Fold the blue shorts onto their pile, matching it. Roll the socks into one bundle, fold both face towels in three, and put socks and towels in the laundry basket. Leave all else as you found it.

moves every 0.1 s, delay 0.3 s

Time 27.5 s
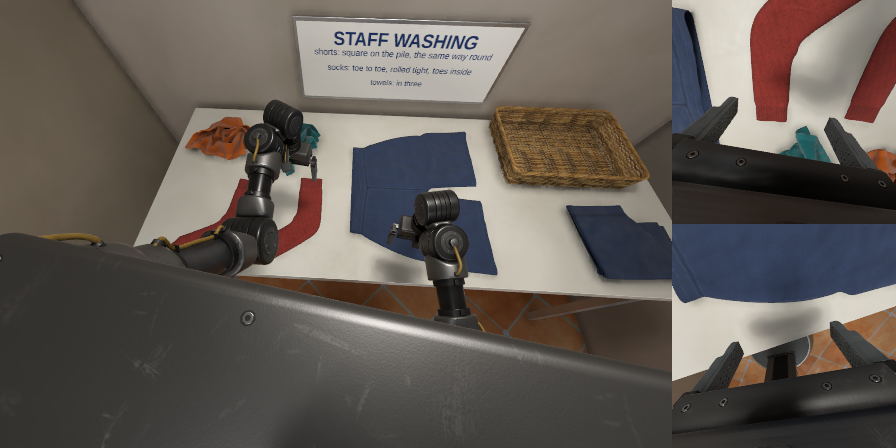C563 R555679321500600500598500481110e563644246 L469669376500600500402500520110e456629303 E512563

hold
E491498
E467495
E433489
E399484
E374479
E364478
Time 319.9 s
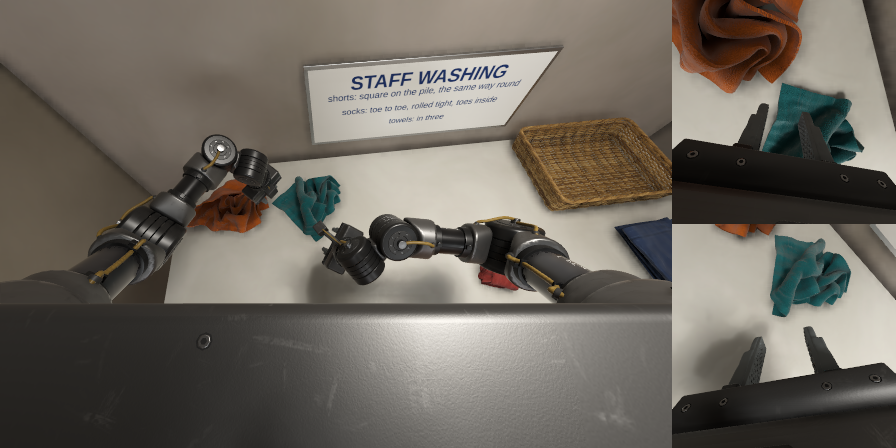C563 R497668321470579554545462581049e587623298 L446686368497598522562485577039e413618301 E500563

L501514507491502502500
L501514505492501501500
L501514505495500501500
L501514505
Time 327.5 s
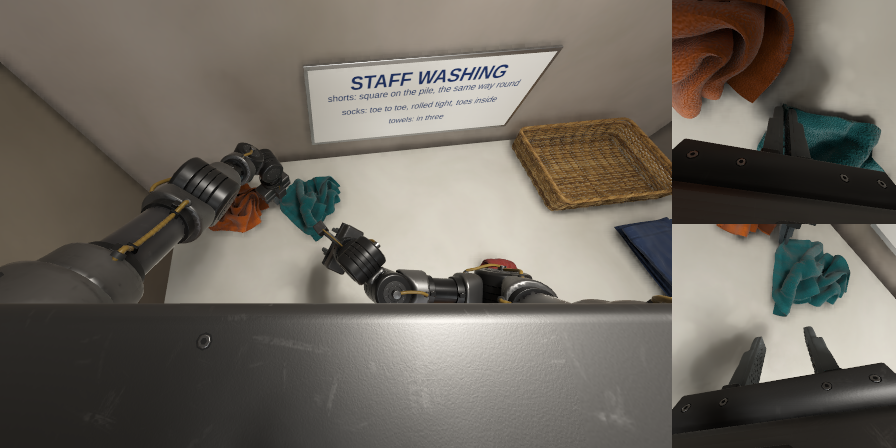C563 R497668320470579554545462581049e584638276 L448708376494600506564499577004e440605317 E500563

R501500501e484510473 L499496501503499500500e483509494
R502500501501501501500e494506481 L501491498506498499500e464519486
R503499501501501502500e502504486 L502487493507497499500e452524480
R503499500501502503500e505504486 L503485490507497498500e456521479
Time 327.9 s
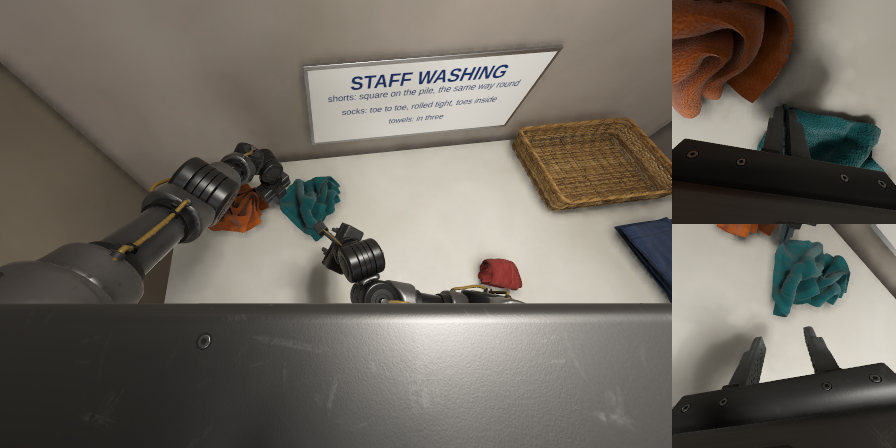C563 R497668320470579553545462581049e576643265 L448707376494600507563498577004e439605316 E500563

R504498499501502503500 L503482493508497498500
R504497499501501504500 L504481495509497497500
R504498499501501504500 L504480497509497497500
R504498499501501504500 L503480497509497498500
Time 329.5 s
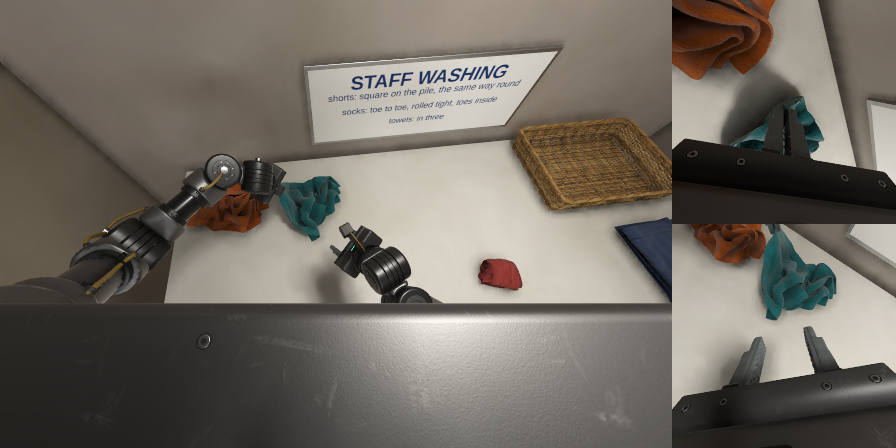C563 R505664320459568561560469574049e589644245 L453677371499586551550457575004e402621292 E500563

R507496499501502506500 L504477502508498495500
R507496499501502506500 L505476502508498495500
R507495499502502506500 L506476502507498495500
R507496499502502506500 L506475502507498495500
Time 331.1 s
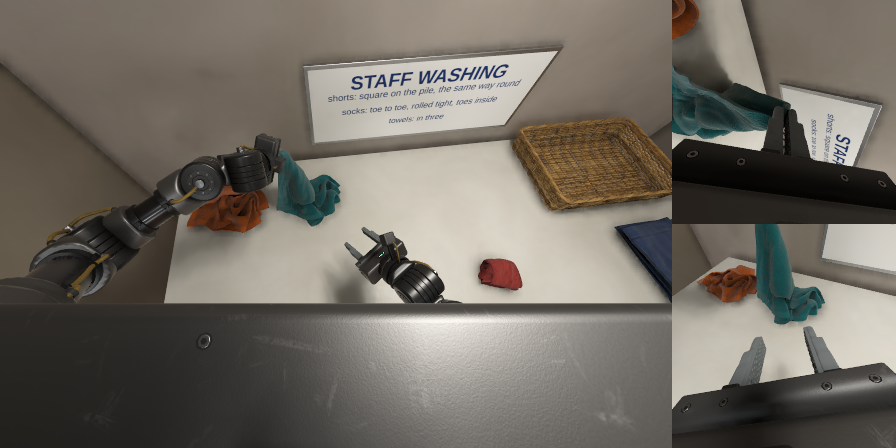C563 R515658318448547571575486564049e607638236 L462638374508559580528421555004e390614292 E500563

R507496499501502505500 L508470503508498495500
R506497499501502505500 L508470503507498495500
R505497499501502505500 L508470502507498495500
R505497499501502505500 L508469502508498495500
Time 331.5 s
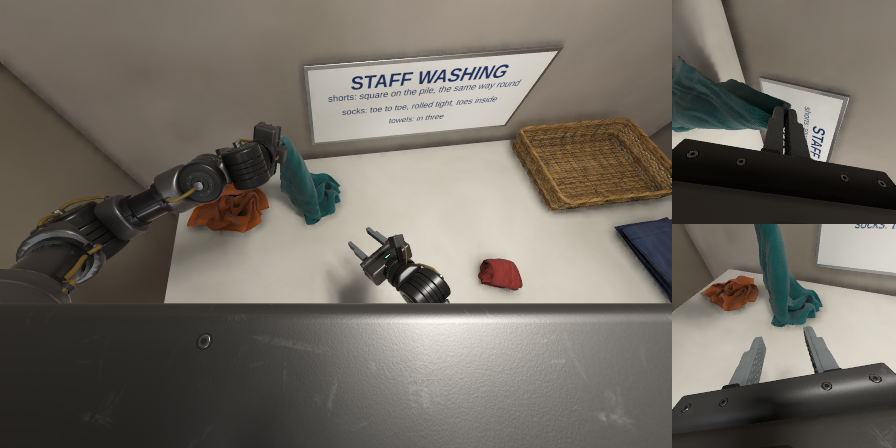C563 R517656317447543573578490562049e609636234 L465627375510550586521415548004e388606298 E500563

R506497499502502505500 L508468502508498495500
R506497500502502504500 L509468503507498495500
R505497499501502504500 L510469502507498495500
R504497499501501504500 L510469502507498495500
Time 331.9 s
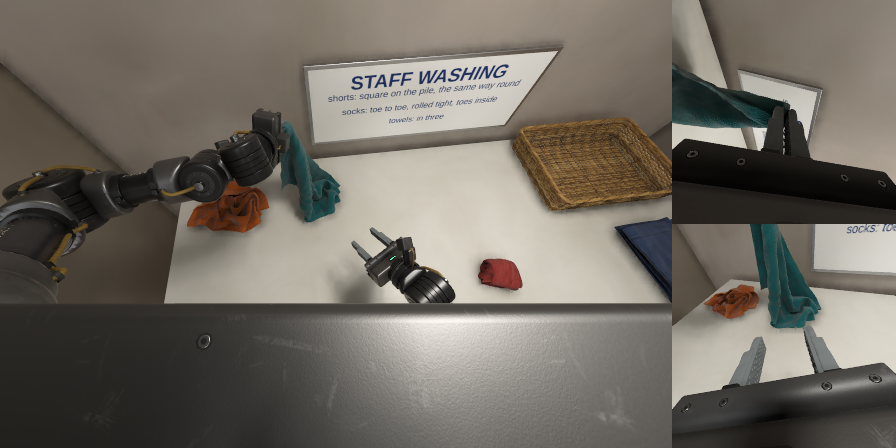C563 R519655317446538575580494560049e612635232 L468615376510541591514409540004e387591308 E500563

R504498499501501503500 L509467502508498495500
R504498499501501503500 L509469501507498495500
R504497499500501503500 L508466503507497496500
R504497499501501503500 L508469501506497496500e521461510
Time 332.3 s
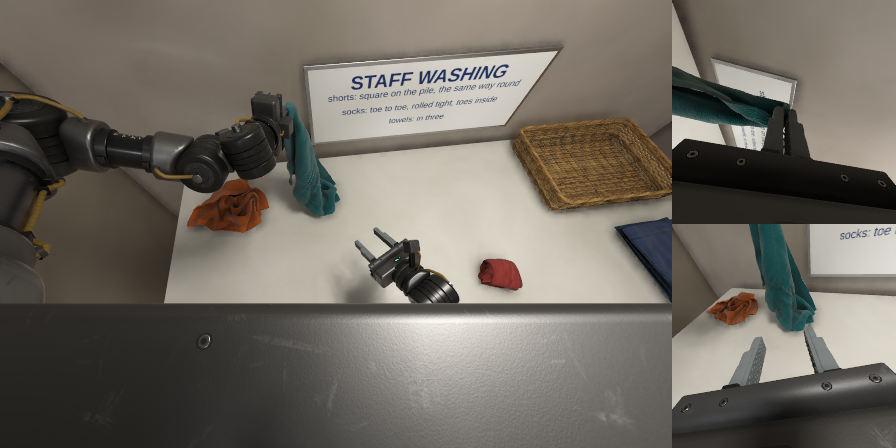C563 R521654317446534577581497558049e613634230 L472603377511532594507405531004e393566320 E500563

L506476502505498497500e520467507
Le513479504
L501498500501500499500e502494501
Le500495500
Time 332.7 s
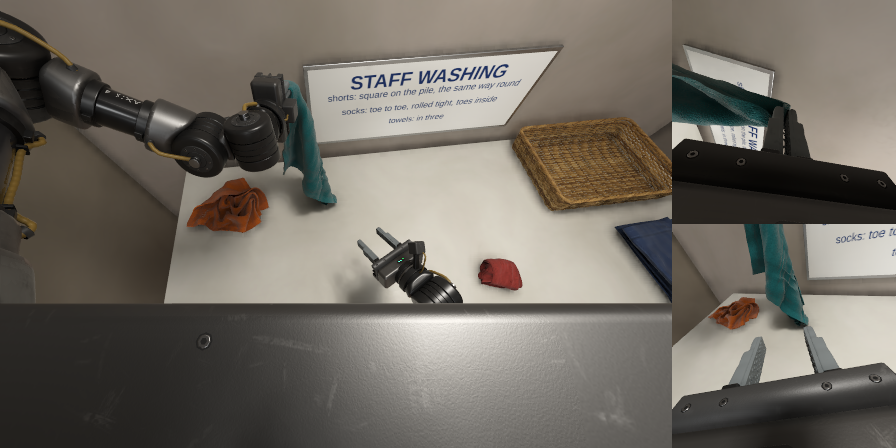C563 R522653317446532578582500557049e614633229 L475591378509523597501403523004e402547326 E500563

hold
L500499500
hold
hold
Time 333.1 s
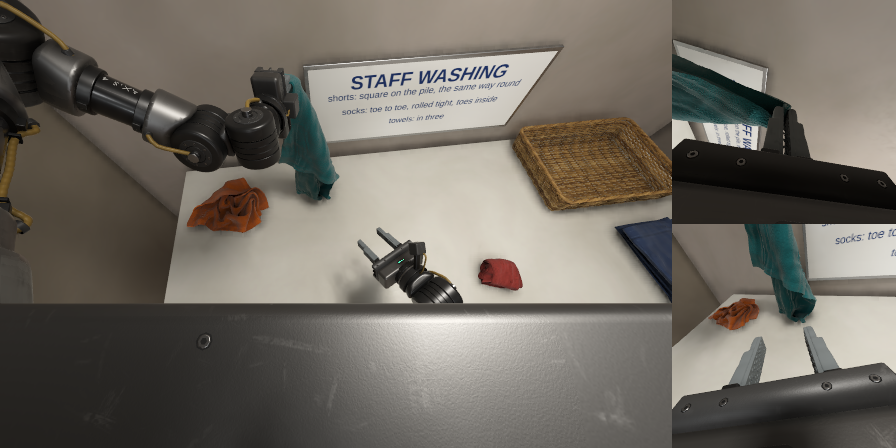C563 R522653317446532578582500557049e614633229 L475591378509522597500403522004e402546326 E500563

hold
hold
hold
hold
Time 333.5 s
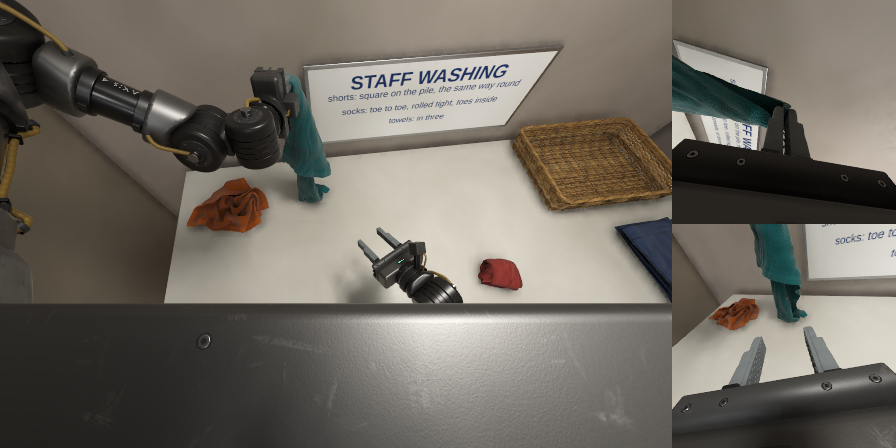C563 R522653317446532578582500557049e614633229 L475591378509522597500403522004e402546326 E500563

hold
hold
hold
hold
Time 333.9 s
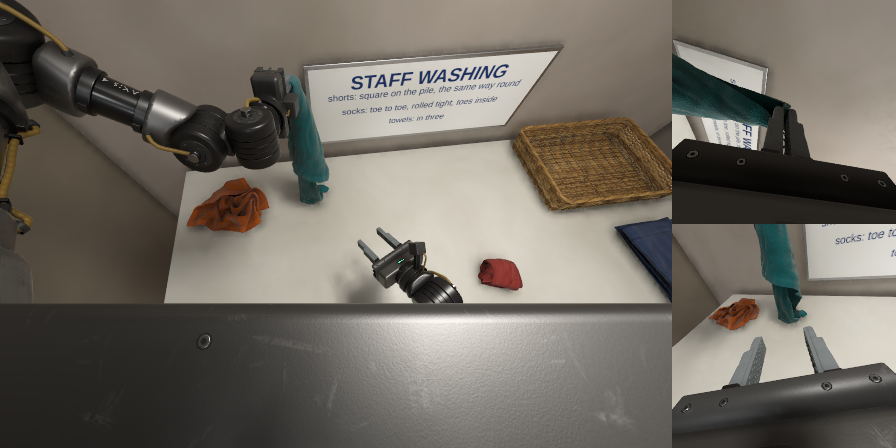C563 R522653317446532578582500557049e614633229 L475591378509522597500403522004e402546326 E500563

hold
hold
hold
hold
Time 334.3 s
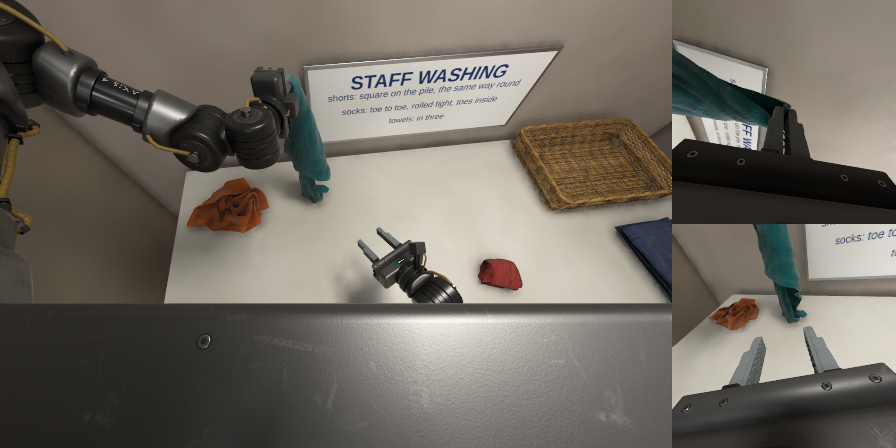C563 R522653317446532578582500557049e614633229 L475591378509522597500403522004e402546326 E500563

hold
hold
hold
hold
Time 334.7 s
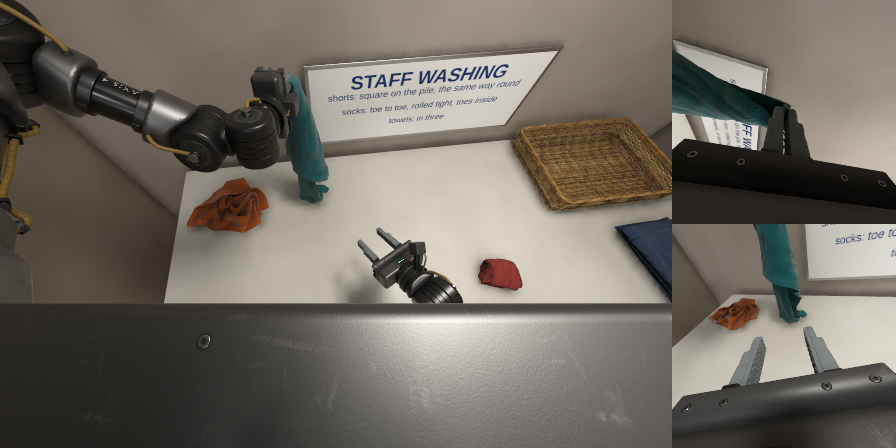C563 R522653317446532578582500557049e614633229 L475591378509522597500403522004e402546326 E500563

hold
hold
hold
hold
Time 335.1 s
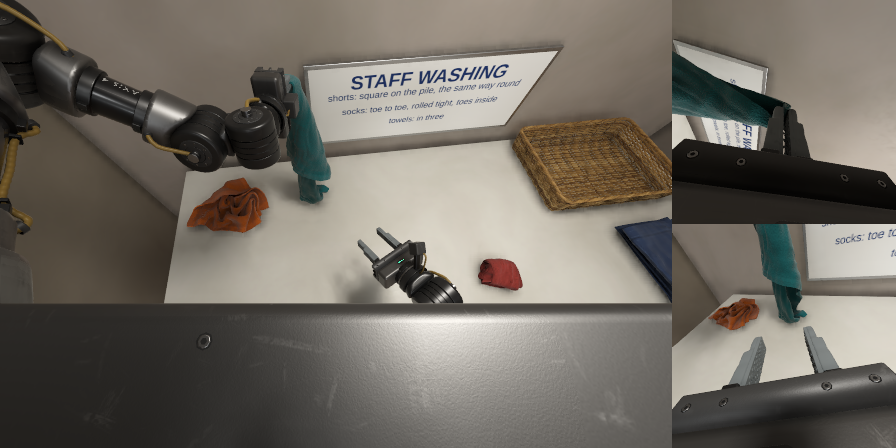C563 R522653317446532578582500557049e614633229 L475591378509522597500403522004e402546326 E500563

hold
hold
hold
hold
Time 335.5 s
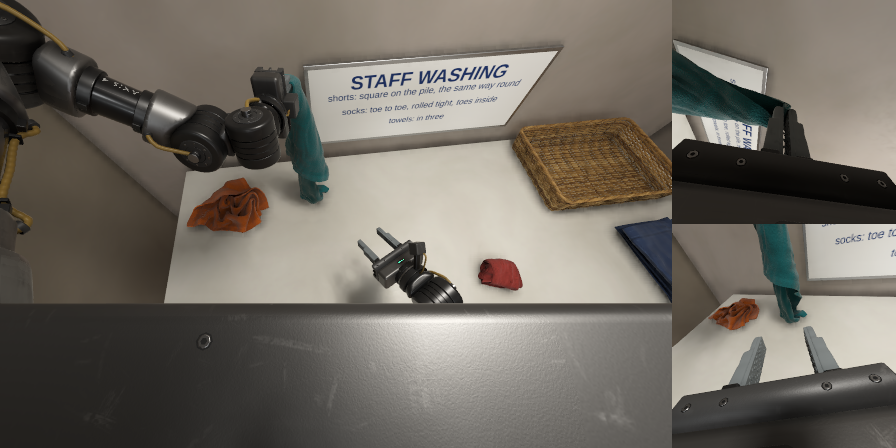C563 R522653317446532578582500557049e614633229 L475591378509522597500403522004e402546326 E500563

hold
hold
hold
hold
hold
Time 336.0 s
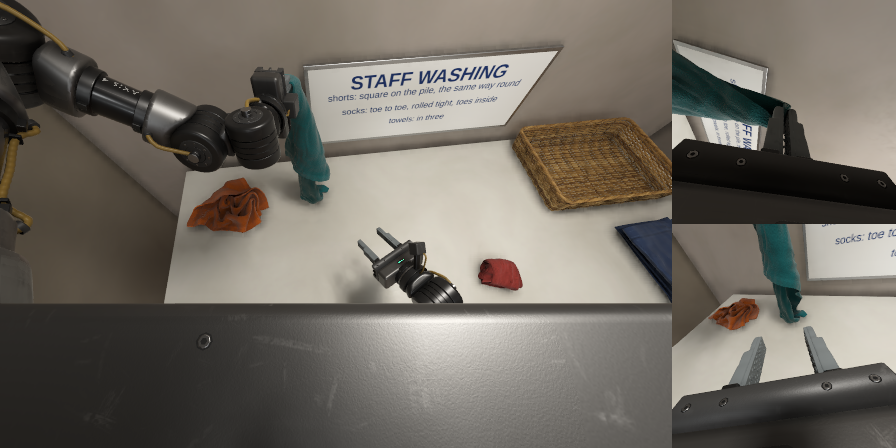C563 R522653317446532578582500557049e614633229 L475591378509522597500403522004e402546326 E500563

R501499500 L501497500500502500500
R501498500500500501503 L503496499501505500500
R501497501 L503495498500507500500
R501496501500499500500 L505493498501508500500
R502496501501499500500 L506496496499509499500e469542486
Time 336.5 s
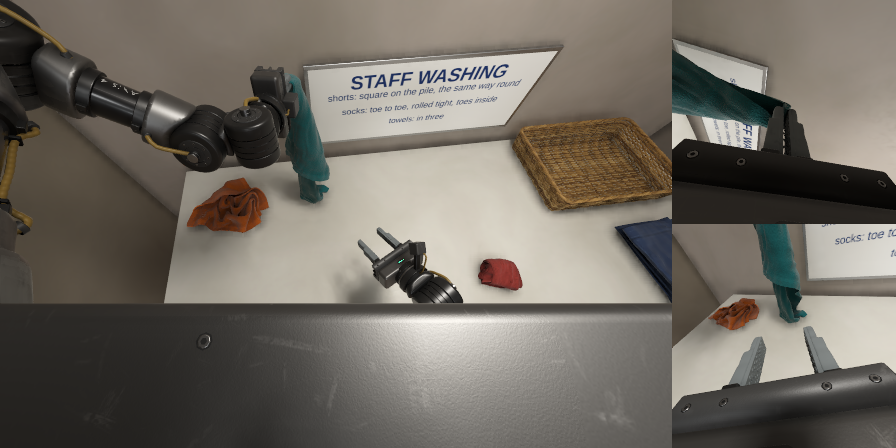C563 R522653317446531578582500557049e615633229 L475590377512523597501403523004e400547325 E500563

R502495501 L506491498501510499500e469546481
R503496501501499501500 L502494497500510500500e464552476
R502494501 L502488499502511500500e474521481
R503494501500498501500 L503490498501512500500e478502485
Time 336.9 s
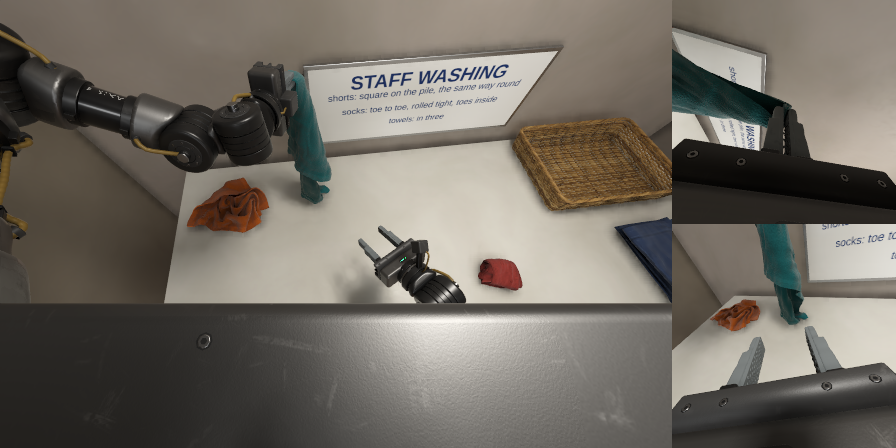C563 R523651317445530578582500558052e616633230 L478589376523523595503403523004e391559320 E500563

R503495501 L506491496501512500500e483490490
R504495501501498500500 L507492495500513500500e486486492
R503494501 L506492495500513500500e485487491
R503493502501499501500 L505490495500514500500e487487491
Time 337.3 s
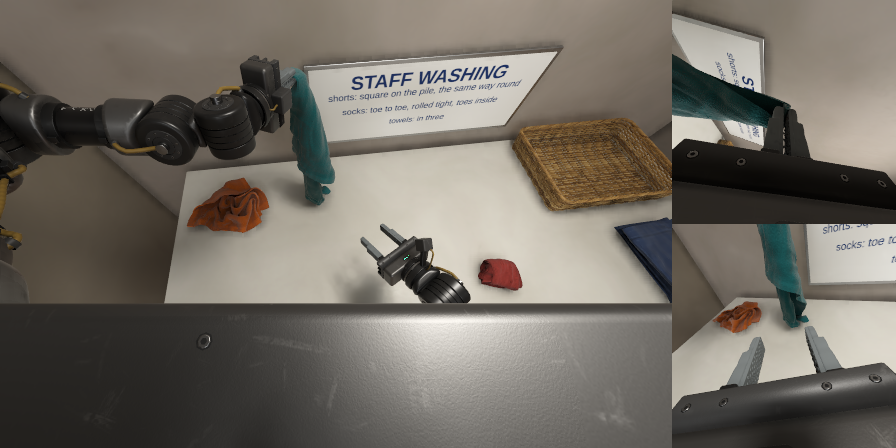C563 R524649318443530577580501559052e619631232 L479585375537521591507402520004e383563315 E500563

R502493501501499501503 L505490494500514500500e487489491
R503493501501498501500 L506490494500514500500
R503493501 L507490494501515500500
R504494502501498501500 L507490494501515501500
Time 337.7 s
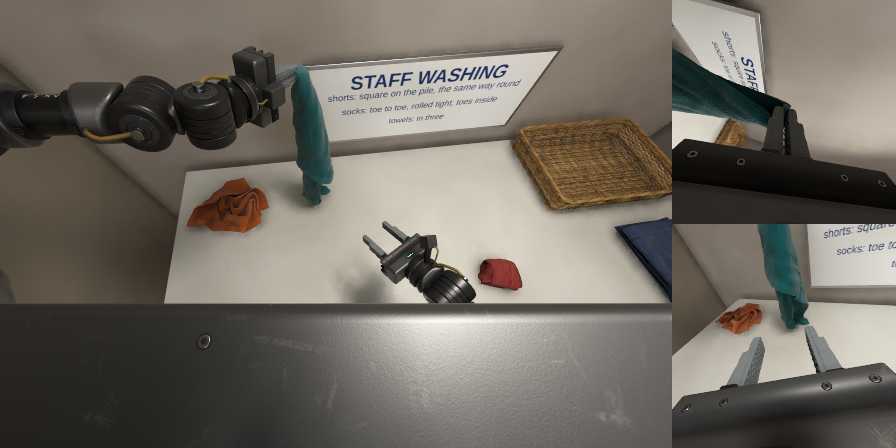C563 R525647318442528576579500561052e621630233 L481581373552522582510402519004e378557311 E500563

R503494502 L506490494501515501500
R504493502501498501500 L506489493500515500500
R503493501 L505490493500515500500
R504493501501498500500 L506489493500515500500
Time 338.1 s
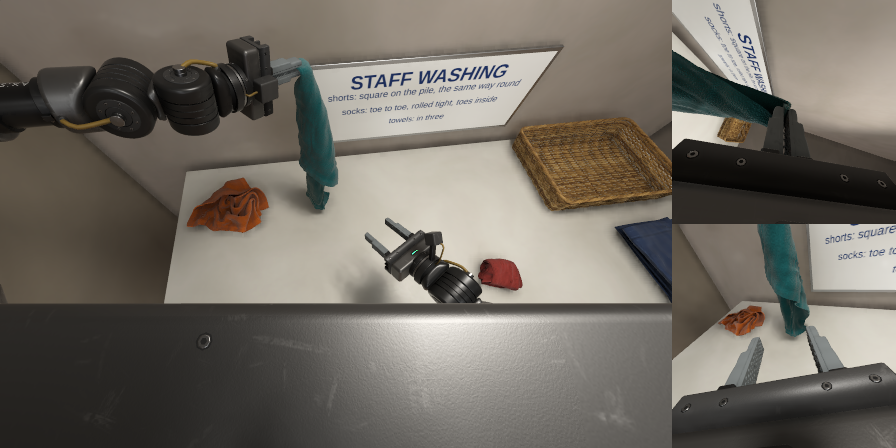C563 R527645319440527575578500563055e624628235 L484578371567522571515402516004e374554308 E500563

R503493501 L506489493501515500500
R504493502501498501500 L506490493500515500500
R503494501501499501503 L505490493500515500500
R503494501501499501500 L504490494500514500500
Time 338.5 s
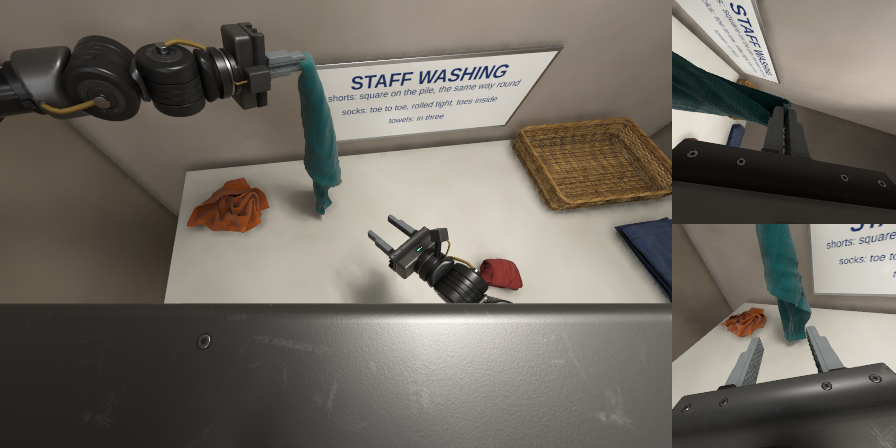C563 R528642319438526574577500564055e627625237 L486574368580522556517402513004e372552306 E500563

R503494501501499501500 L504490494501513500500
R503494501501498501500 L504491494501513500500e503490502
R503494501e507493506 L505492493500513500500e504491503
R503494501 L504492494500512501500
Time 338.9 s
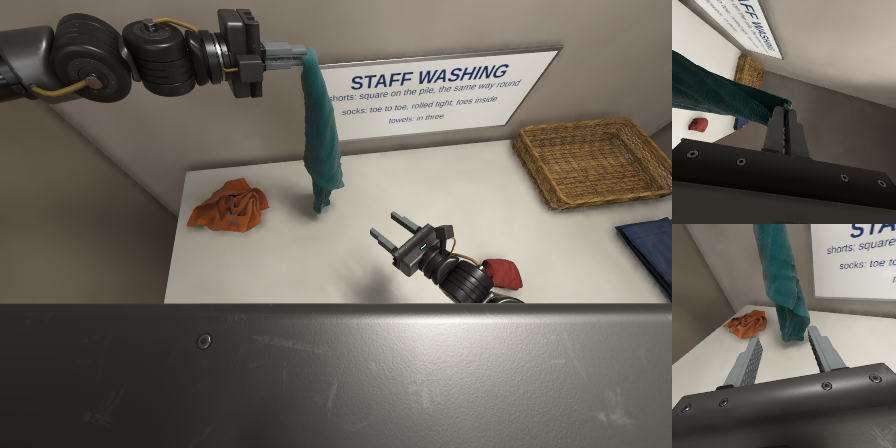C563 R529639320436524573576500565058e629623238 L488570366589522541519402509004e372550306 E500563

R503494502501499500500 L504491494500511500500
R502496501 L503494494500511500500
R502496501500498501500 L503493495500510500500
R502496501500499501500 L502493496501509500500
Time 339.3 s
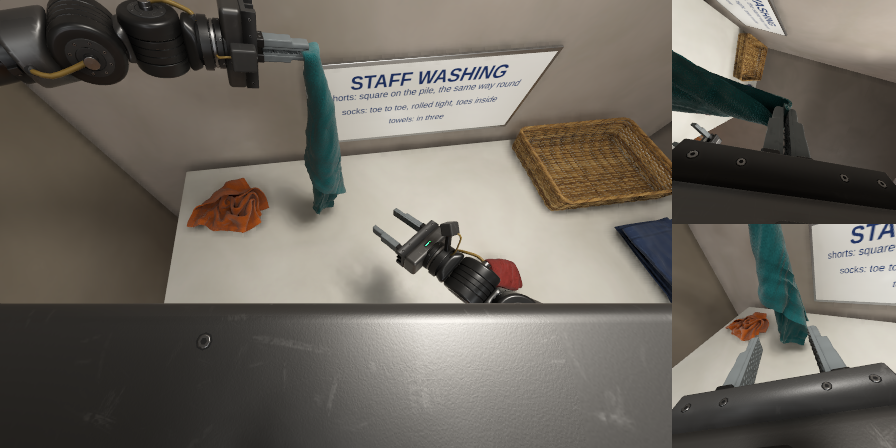C563 R530638320435523572574500567058e631621240 L489567364594522526521402506004e373547307 E500563

R502496501501499501503 L502493496501508500500
R502496500 L502495496501508500500
R501496500 L502495496500507500500
hold
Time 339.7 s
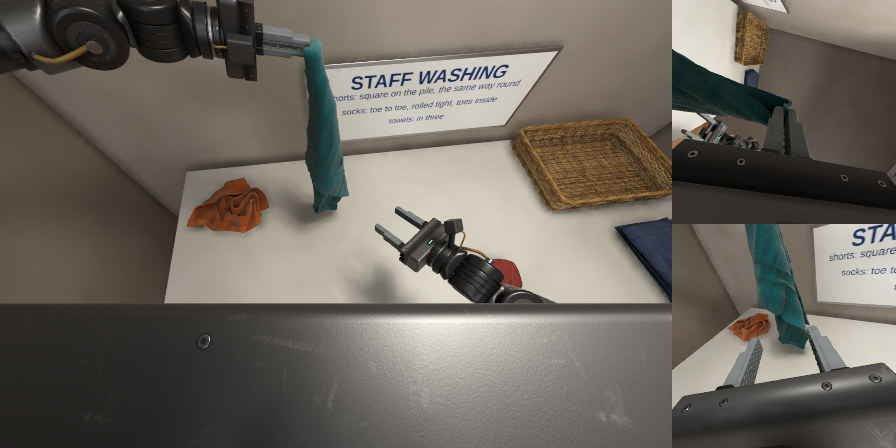C563 R531636321434522572573501568059e633620241 L490565362597522514522402503004e375546309 E500563

L501498499500502500500
R500500500
hold
hold
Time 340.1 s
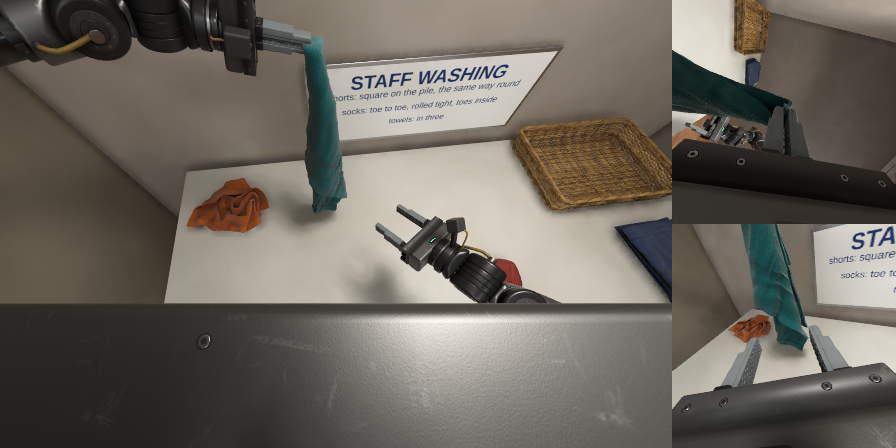C563 R531635321433522571573500568061e634619241 L491564361597522508522402502004e376545310 E500563

hold
hold
hold
hold
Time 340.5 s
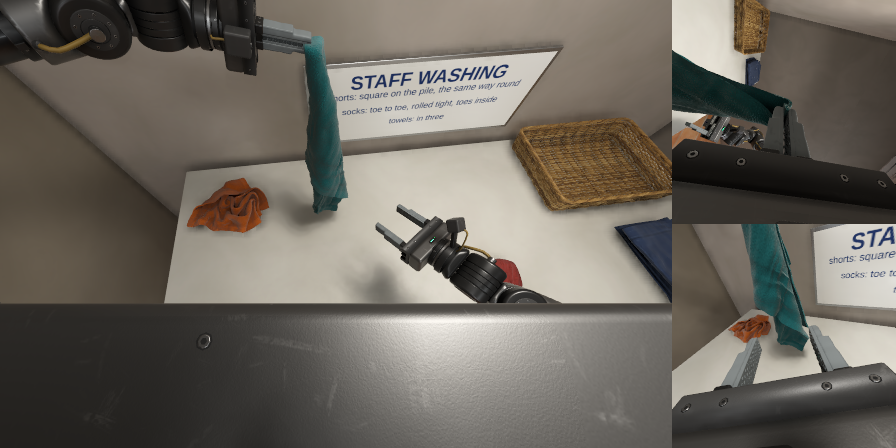C563 R531635321433522571573500568061e634619241 L491564361597522507522402502004e376545310 E500563

hold
hold
hold
hold
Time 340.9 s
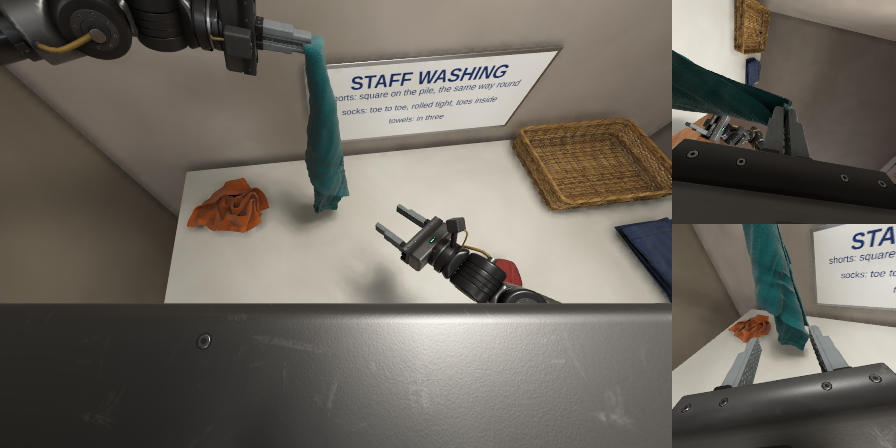C563 R531635321433522571573500568061e634619241 L491564361597522507522402502004e376545310 E500563

hold
hold
hold
hold
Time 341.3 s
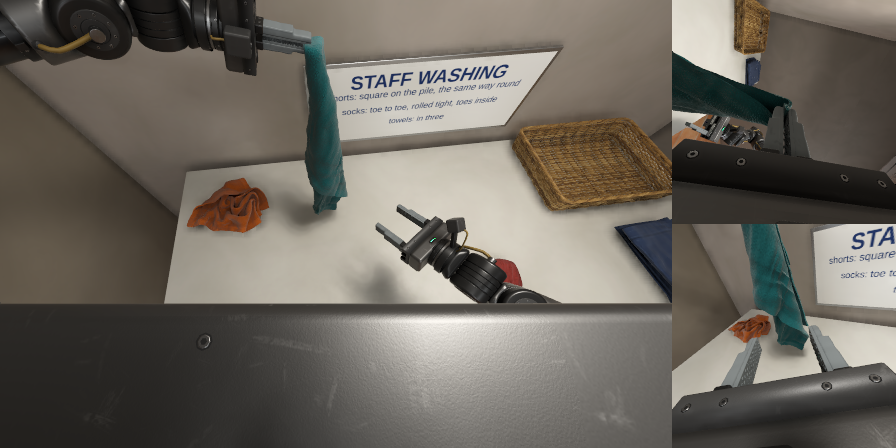C563 R531635321433522571573500568061e634619241 L491564361597522507522402502004e376545310 E500563

hold
hold
hold
hold
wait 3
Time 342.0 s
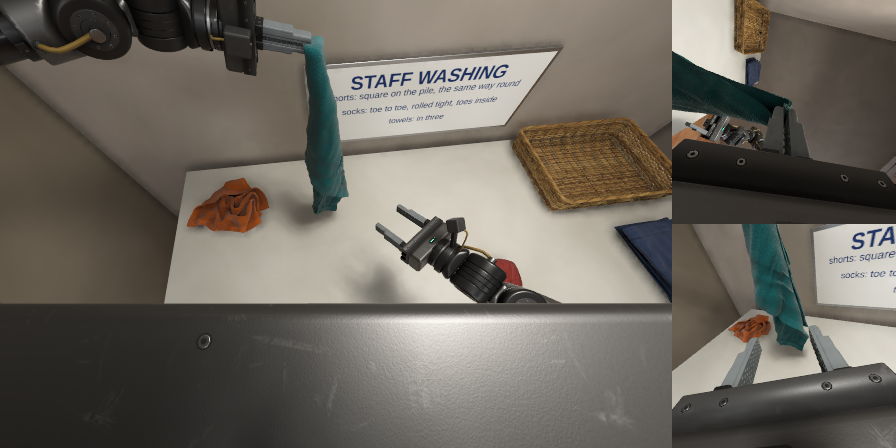C563 R531635321433522571573500568061e634619241 L491564361597522507522402502004e376545310 E500563

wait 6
R500500500500499500500 L500500499
R500500502500498500500 L500500498500501500500
R500500505500496500500 L499500497500502500500
R500499508500495500500 L499500497500503500500
R500499510500494500500 L499500497501504500500
R500499511500493500500 L500500496501505500500
R499499511500493501500 L499500495500505500500
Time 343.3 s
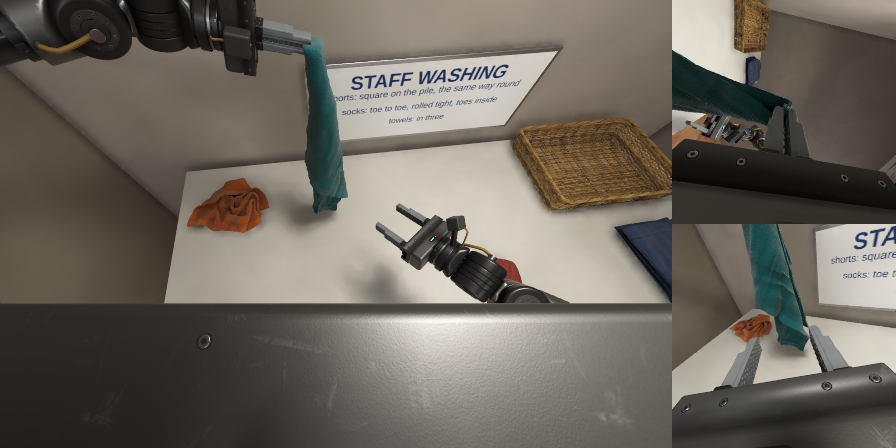C563 R531635322431522569571500571061e636617245 L491564360597522506522402502004e376545310 E500563

R500499511501492501500 L499500495500505500500
R500499512501492501500 L499500495500506500500
R500498513500491500500 L499500494500506500500
R500498514500491500500 L499500494500506500500
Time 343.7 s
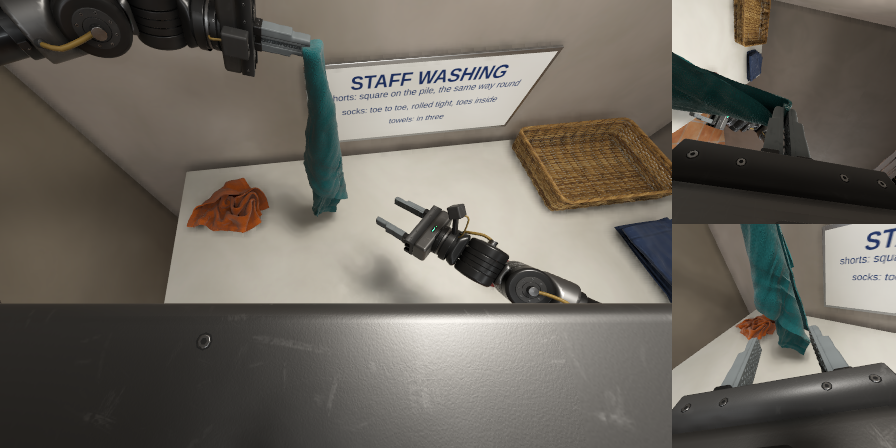C563 R531635326425521563564501576061e638614251 L491564359598522500522402500004e377545310 E500563

R500498514500490500500 L499500494500506500500
R500499514500490501500 L499499494501507500500
R500499515500490501500 L499499493501507500500
R500499515500490500500 L498499493500507500500
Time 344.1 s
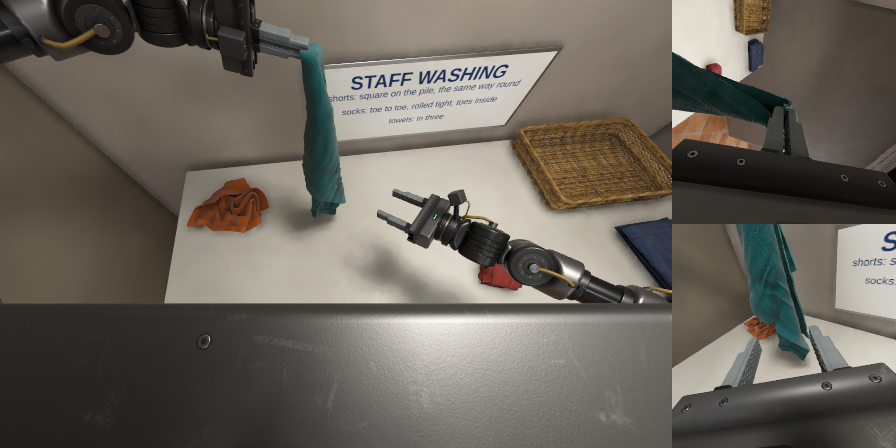C563 R531634332418520554555500584061e639610259 L490564357597522493522402499004e378545311 E500563

R500498515500490500500 L498500493500507500500
R500498516500489500500 L498500493500507500500
R500498516500489501500 L498500493500507500500
R500498515501490501500 L498500494500507500500
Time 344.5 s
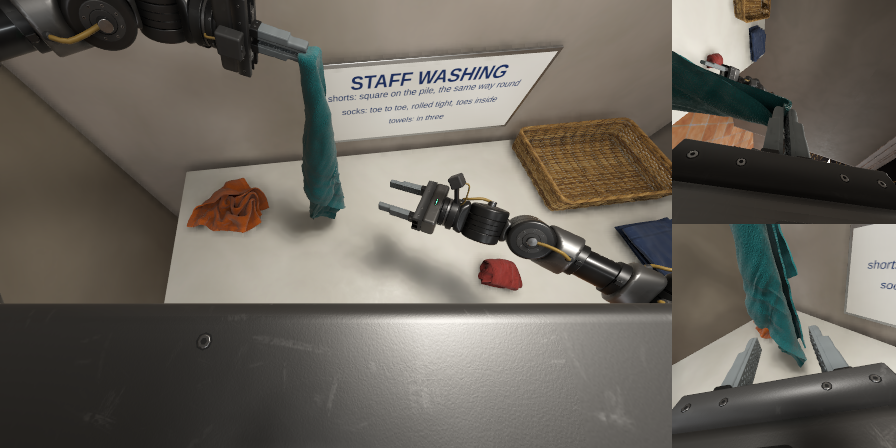C563 R531634337412520542543501590061e638608267 L490564354596522484522402496004e379544312 E500563

R500499514501491501500 L499500494500507500500
R500499513501491500500 L499500493501506500500
R500499513500491500500 L499500494501506500500
R501499512500491500500 L498500494500506500500
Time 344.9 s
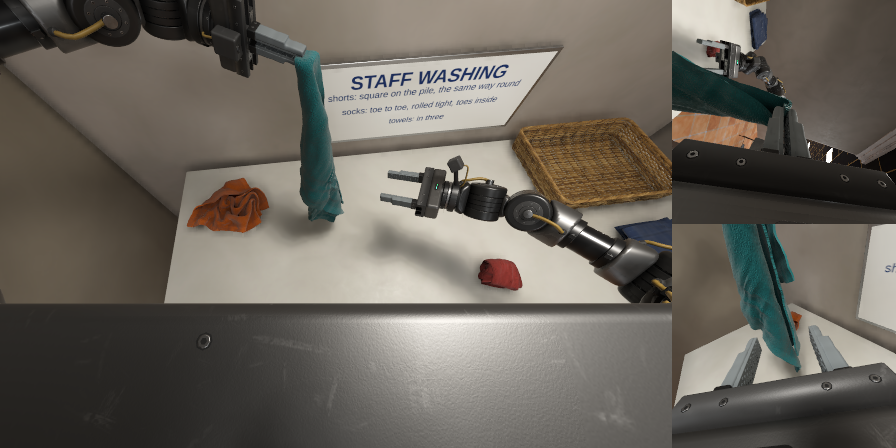C563 R531633343406518530530501595061e636606275 L489564352594522475521402495004e381544313 E500563

R501499512500492500500 L498500495500506500500
R500499511500492500500 L499499495500505500500
R500499510500493500500 L499499496500504500500
R500498509500494500500 L499499495500504500500
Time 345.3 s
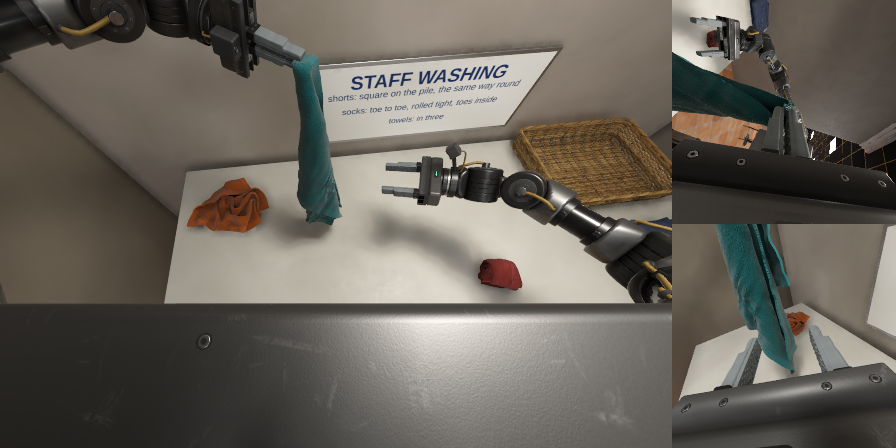C563 R531633348403518518518500598061e632604284 L488564350592522468521402493004e382543314 E500563

R500499508500494500500 L499500496500504500500
R501499507501495500500 L499500496500504500500
hold
R500500501500499500500
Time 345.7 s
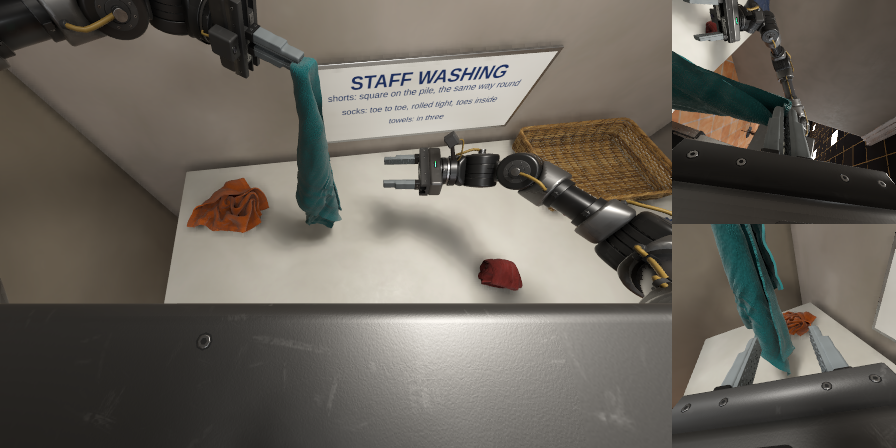C563 R531632352402517509509500600061e629602290 L488564348590522462521402492004e383543315 E500563

hold
hold
hold
hold
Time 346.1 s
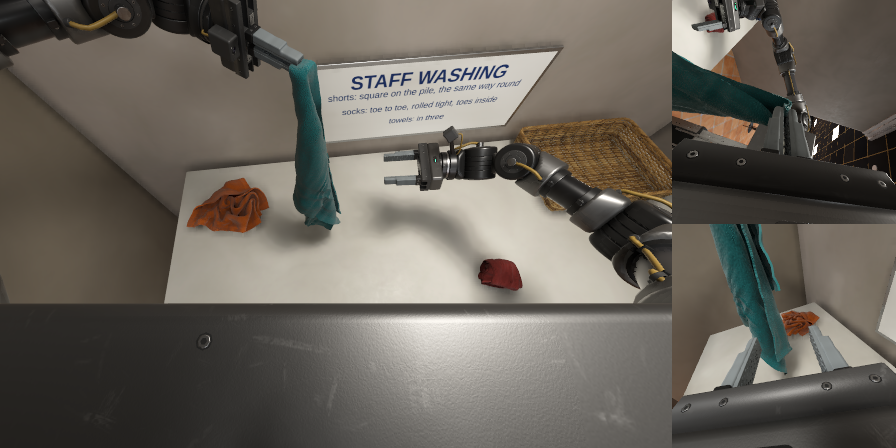C563 R531632353402517506506500600061e628601293 L488564347589522460520402491004e384543315 E500563

hold
hold
hold
hold
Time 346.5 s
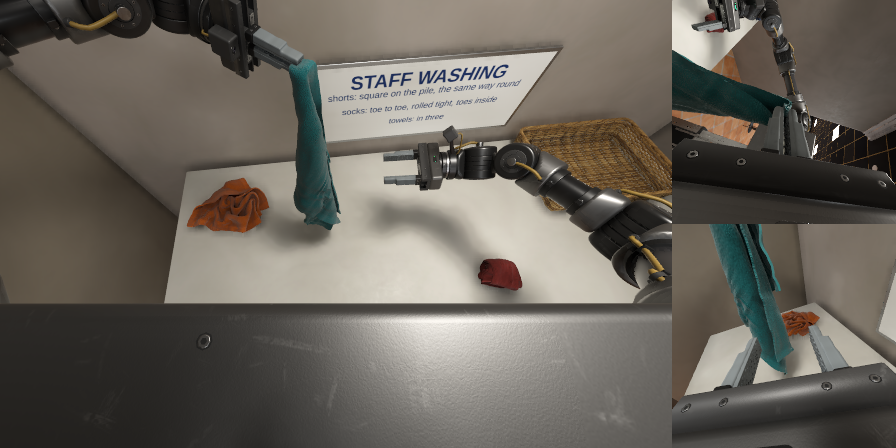C563 R531632354402517506506500600061e628601293 L488564347589522460520402491004e384543316 E500563

hold
hold
hold
hold
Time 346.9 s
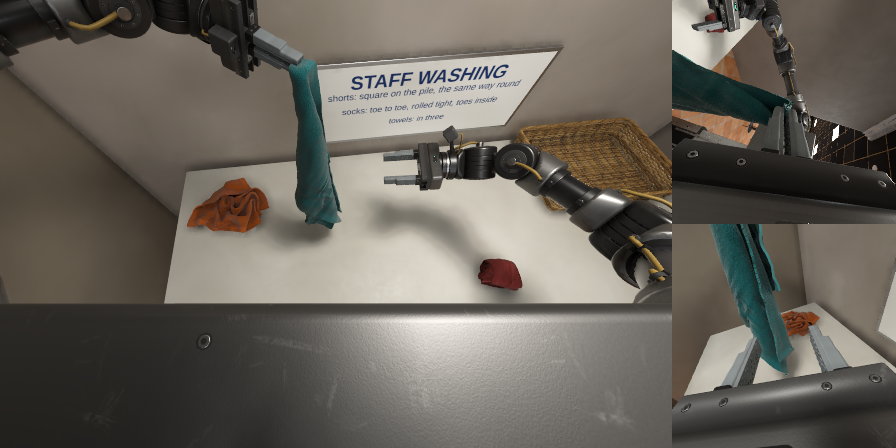C563 R531632354402517506506500600061e628601293 L488564347589522460520402491004e384543316 E500563

hold
hold
hold
hold
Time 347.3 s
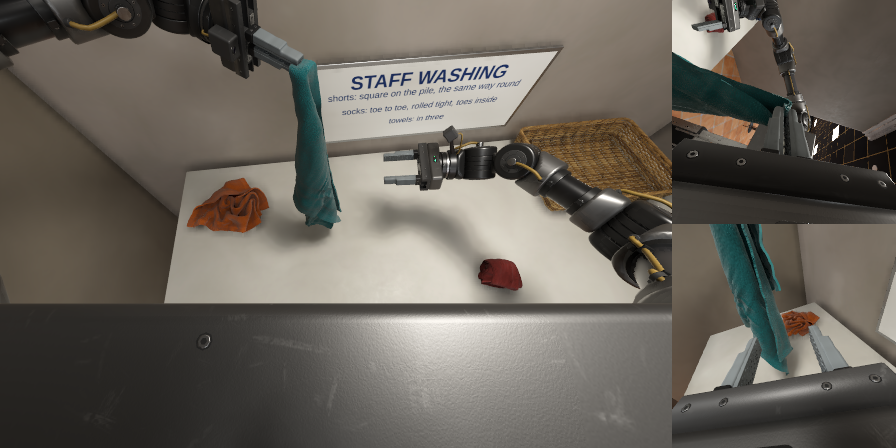C563 R531632354402517506506500600061e628601293 L488564347589522460520402491004e384543316 E500563

hold
hold
hold
hold
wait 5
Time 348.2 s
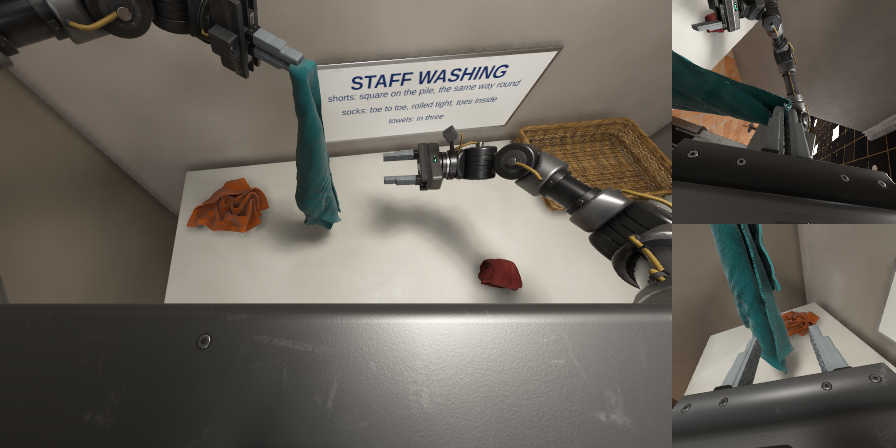C563 R531632354402517506506500600061e628601293 L488564347589522460520402491004e384543316 E500563

hold
hold
hold
hold
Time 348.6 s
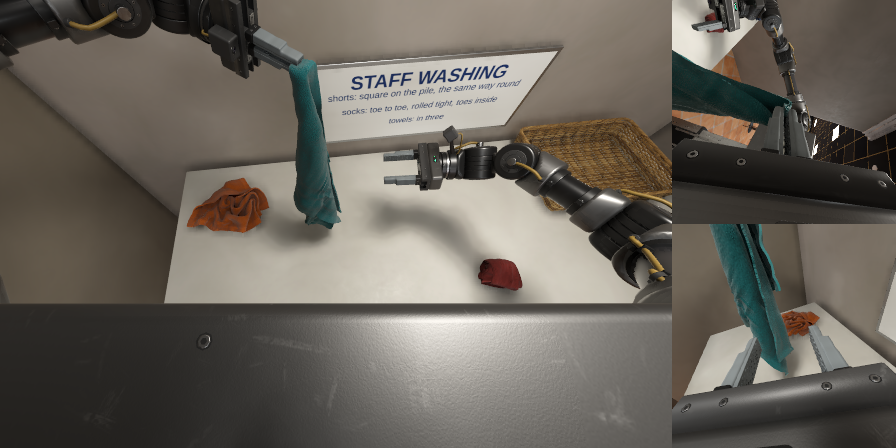C563 R531632354402517506506500600061e628601293 L488564347589522460520402491004e384543316 E500563

R495498501500499501495
R490497501500499501490
R485496502500498501500
R482495502500498501486
R480494503500498501500
R478494503500498501496
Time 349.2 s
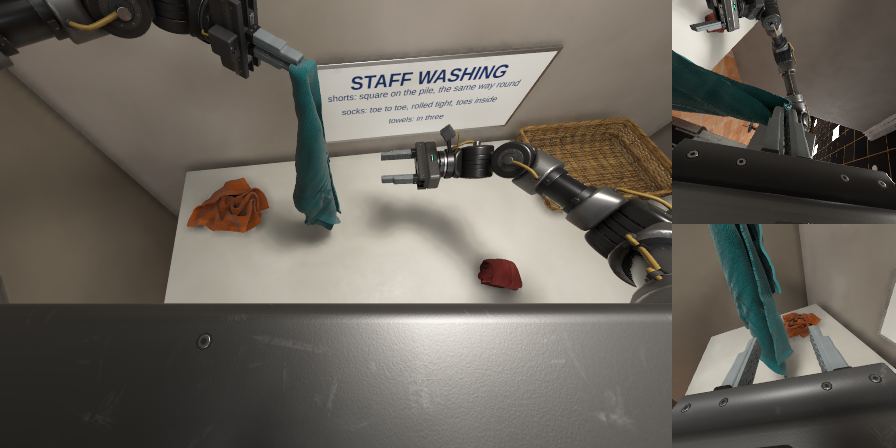C563 R528631354401516504505500600051e626601294 L488564347589522460520403491004e384543316 E500563

R477494503500498501500
R476494503500497501495
R476494503500497501500
R477494503500498502496
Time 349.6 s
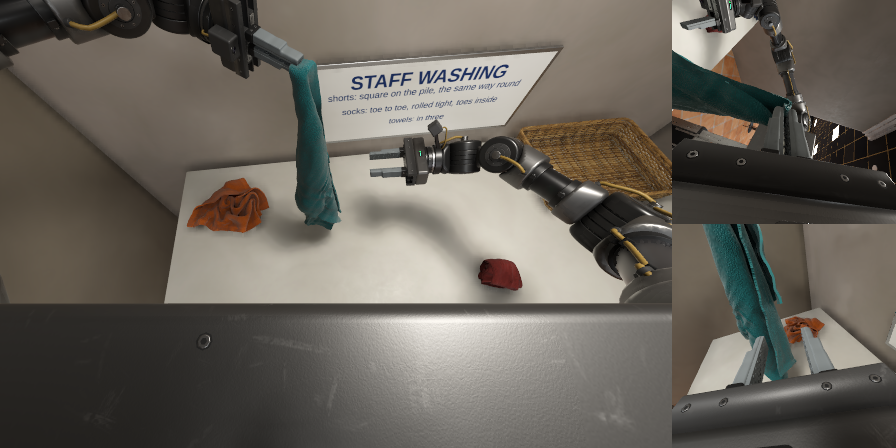C563 R520629355401515502502500600043e621602299 L488564347589522460520402491004e384543316 E500563

R479494503500498502500
R481494503500498501496
R484495503
R486496502500499501500
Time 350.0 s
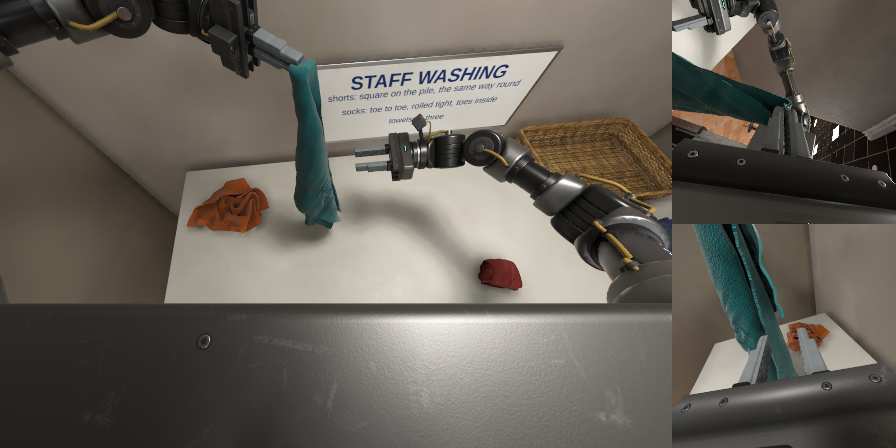C563 R511627356401513498498500600034e614603303 L488564347589522460520402491004e384543315 E500563

R492498501
hold
hold
hold
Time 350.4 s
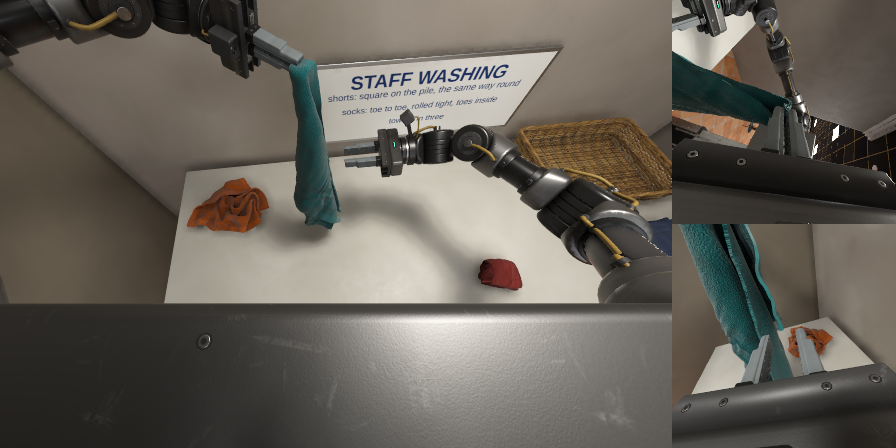C563 R506625357401511496496500600030e610603306 L488564347589522460520402491004e384543316 E500563

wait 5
R497500499
R494500499
R491500499
R490500499
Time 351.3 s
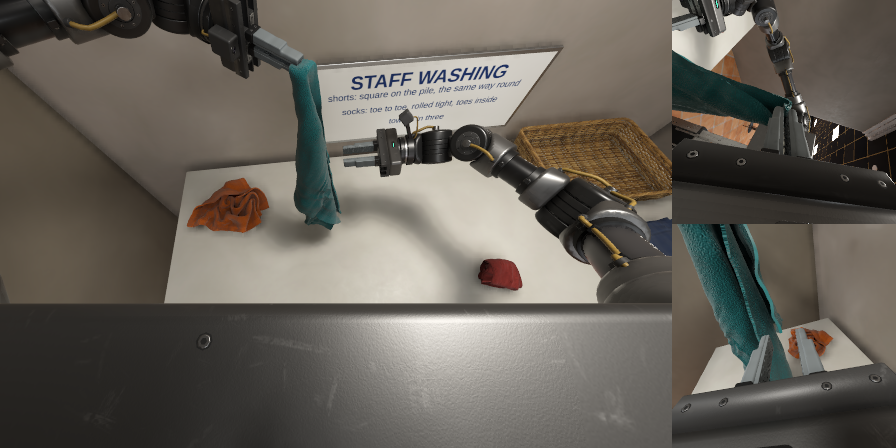C563 R505626357401512496496500600030e610604306 L488564347589522460520402491004e384543316 E500563

R488500499
R487500498
R487500498
R487500498
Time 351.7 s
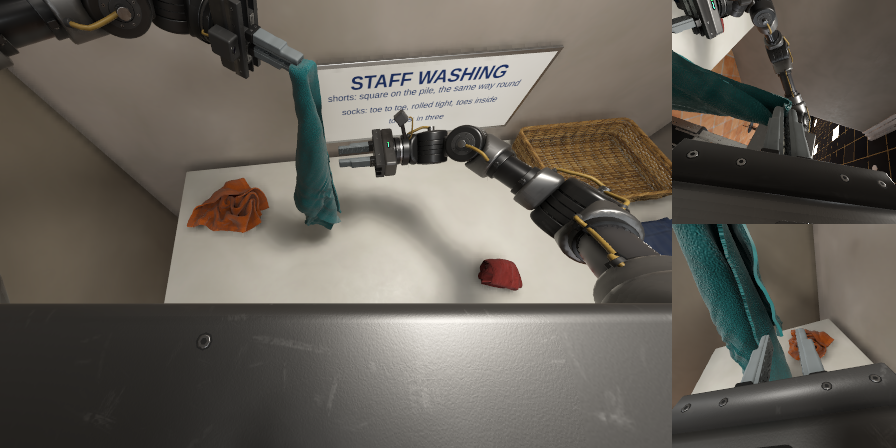C563 R502626357401511496496500600030e608604306 L488564347589522460520402491004e384543316 E500563

R487500499
R487501499
R488501499
R489500498
